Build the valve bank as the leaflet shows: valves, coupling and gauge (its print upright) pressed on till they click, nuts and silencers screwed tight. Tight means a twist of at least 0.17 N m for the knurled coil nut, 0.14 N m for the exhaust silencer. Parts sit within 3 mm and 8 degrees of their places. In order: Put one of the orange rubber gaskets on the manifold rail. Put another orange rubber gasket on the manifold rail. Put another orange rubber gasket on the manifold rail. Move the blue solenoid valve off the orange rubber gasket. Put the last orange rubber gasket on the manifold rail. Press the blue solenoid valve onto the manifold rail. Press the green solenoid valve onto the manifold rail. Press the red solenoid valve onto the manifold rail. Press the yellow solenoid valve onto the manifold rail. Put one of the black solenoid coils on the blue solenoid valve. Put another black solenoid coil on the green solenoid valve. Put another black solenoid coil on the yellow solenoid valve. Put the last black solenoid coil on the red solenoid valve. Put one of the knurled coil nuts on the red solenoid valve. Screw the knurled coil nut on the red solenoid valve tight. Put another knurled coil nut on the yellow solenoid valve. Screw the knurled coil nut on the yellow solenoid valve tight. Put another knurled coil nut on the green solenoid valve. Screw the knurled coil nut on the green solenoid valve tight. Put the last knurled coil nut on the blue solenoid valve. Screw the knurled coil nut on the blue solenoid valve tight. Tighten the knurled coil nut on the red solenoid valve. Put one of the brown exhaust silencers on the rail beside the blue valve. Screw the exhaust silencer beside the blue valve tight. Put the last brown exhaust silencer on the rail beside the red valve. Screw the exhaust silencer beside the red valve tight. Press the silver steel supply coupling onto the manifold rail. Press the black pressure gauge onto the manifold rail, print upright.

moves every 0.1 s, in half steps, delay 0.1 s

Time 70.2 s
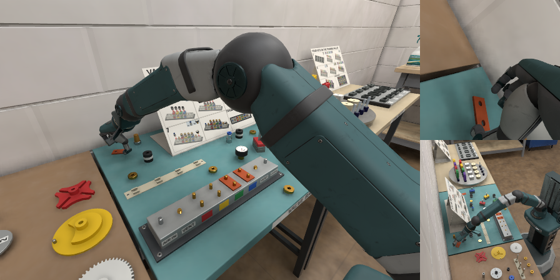C528 R417582395494596528414481547039t515510615i515584616m506543574e510509315

R499498494519474482500
R499496496519474482500
R499496496519474482500
R499498494519474482500
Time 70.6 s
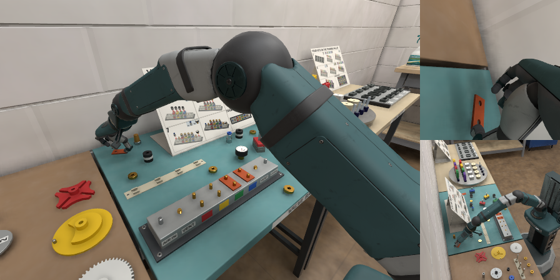C528 R417581395501591542404489526039t515510615i515584616m506543574e509508314

R501502494519476482500
R501504496517478484500
R502504498514482487500
R502506498508488490500
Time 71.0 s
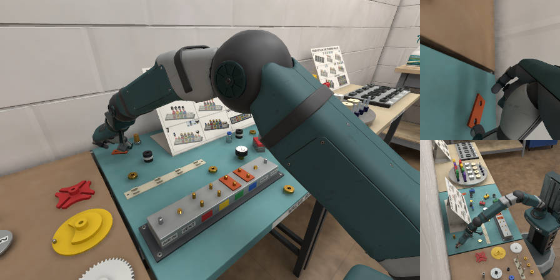C528 R417581394503585553400498509039t515510615i515584616m506543574e509508313

R500506498505494495500
R500506500
R500504500
R500502500500500500500
